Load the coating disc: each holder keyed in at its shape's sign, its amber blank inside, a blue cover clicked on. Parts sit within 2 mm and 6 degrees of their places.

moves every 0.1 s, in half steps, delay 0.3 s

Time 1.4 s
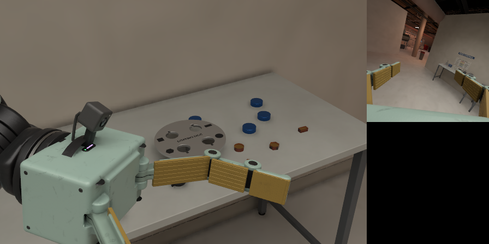C530 R524569319593509464466481408176e412450331

hold
B502500503
B506500510
B513500520
B521500531
B528500541
B534498550
B540497558
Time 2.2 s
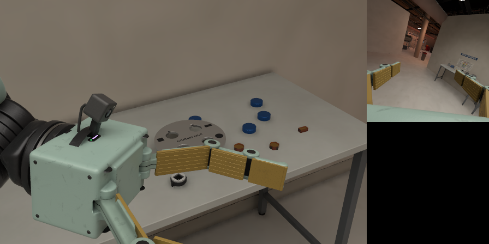C530 R526569330595509469471481406176e414449336

B545495565
B550492572
B554489577
B557485581
B558481584
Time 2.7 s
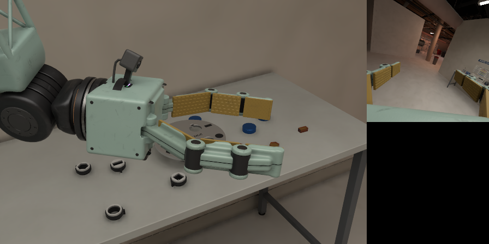C530 R534569376599509489491481402176e423450358

B558478586
B556475585
B553471584
B549469580
B545468577
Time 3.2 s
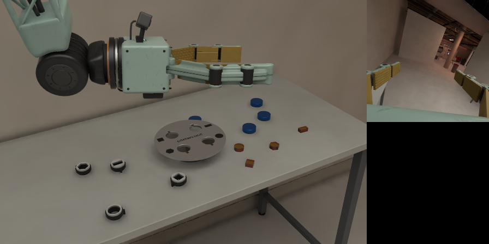C530 R533569437598509519520481404176e433450386

B539469572
B533470566
B527473557
B522476549
B517480540
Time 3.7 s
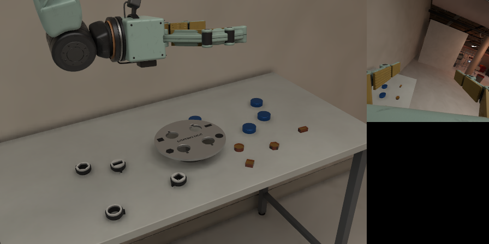C530 R522569481589509544545481413176e438450405

B513485530
B508490520
hold
hold
hold
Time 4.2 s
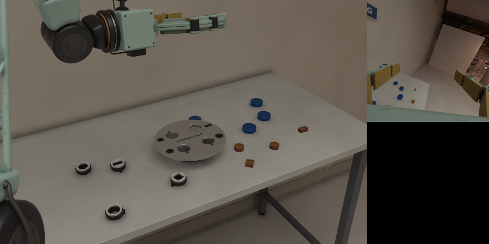C530 R512569499582509556557481420176e439450413

hold
hold
hold
hold
R496506498500504504500
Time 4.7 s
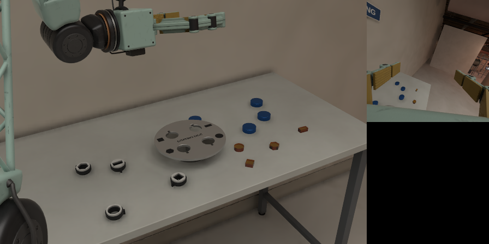C530 R512569499582509557557481420176e440450412

R488512497503510508460
R473524492507522518460
R463536489510532525460
R455544483514540533460
R455548481519546539460
R453550481521550545460
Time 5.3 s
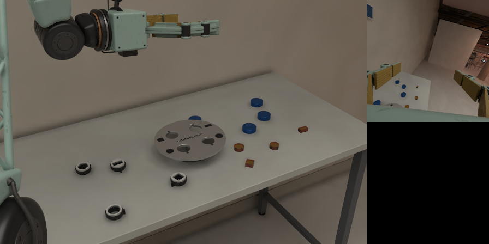C530 R508574497587516546548491413161e434450414

R453550481523552548460
R452550479528556552460
R454550479530558554460
R454550479530560558500
R454550479532564560500
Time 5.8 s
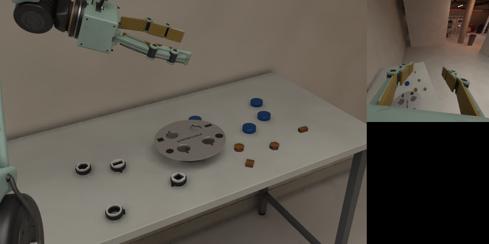C530 R496586492589544512503521402088e427451416

R454548477532568560500
R452550477532572560500
R454550475530574560500
R456550475528574560500
R456548477526578556500
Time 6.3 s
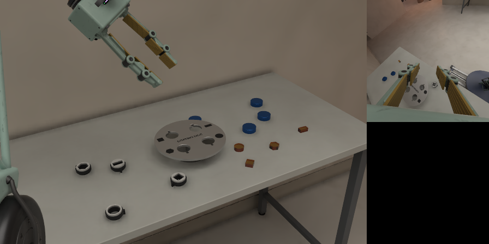C530 R483599486557581486438532429063e434449412

R458548477524580554500
R458546477520580553500
R462546475515582549500
R462544475513584547500
R462546473509584543500
